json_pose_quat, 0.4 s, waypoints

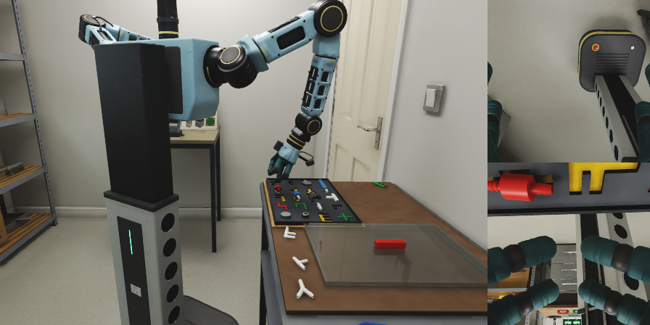R 192 -302 82, -23 44 -87, -88 -47 0, 15, tips 19 -15 110, 19 15 109, -19 15 109, -19 -15 109. L 369 300 294, 0 0 -100, 0 -100 0, 112, tips 19 66 131, 19 -66 131, -19 -66 131, -19 66 131. Base. Camera -708 -707 430, 83 48 -29, 50 -87 1
{"right": {"position": [0.192, -0.302, 0.082], "rotation": [0.132, -0.830, 0.496, 0.219], "gripper": 0.015, "thumb": [0.019, -0.015, 0.110], "index": [0.019, 0.015, 0.109], "middle": [-0.019, 0.015, 0.109], "ring": [-0.019, -0.015, 0.109]}, "left": {"position": [0.369, 0.300, 0.294], "rotation": [0.001, 1.000, 0.000, -0.001], "gripper": 0.112, "thumb": [0.019, 0.066, 0.131], "index": [0.019, -0.066, 0.131], "middle": [-0.019, -0.066, 0.131], "ring": [-0.019, 0.066, 0.131]}, "base": [0.000, 0.000, 0.000]}

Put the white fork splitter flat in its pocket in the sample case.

{"right": {"position": [0.128, -0.345, 0.083], "rotation": [0.181, -0.696, 0.669, 0.186], "gripper": 0.016, "thumb": [0.019, -0.016, 0.110], "index": [0.019, 0.017, 0.109], "middle": [-0.019, 0.017, 0.110], "ring": [-0.019, -0.016, 0.109]}, "left": {"position": [0.368, 0.299, 0.294]}}
